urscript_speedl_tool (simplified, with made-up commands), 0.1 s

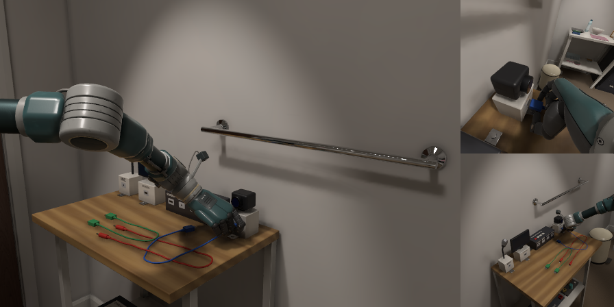R 5 418 922, 33 87 36, 77 -3 -64, 14, tips 14 27 106, 17 68 109, 6 45 63, -10 43 56, -22 41 51. Base. Camera 441, 0 22 97, 100 -1 0

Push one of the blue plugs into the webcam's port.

speedl(in_tool([-0.056, -0.001, -0.019, 0.09, -0.06, 0.05]), a=5)
rq_move(218)
set_thumb([0.000, 0.000, 0.000])
set_index([0.002, -0.015, -0.010])
set_middle([0.000, -0.006, 0.023])
set_ring([0.000, -0.011, 0.017])
set_little([0.005, -0.006, 0.021])
set_base([0.000, 0.000, -0.01])
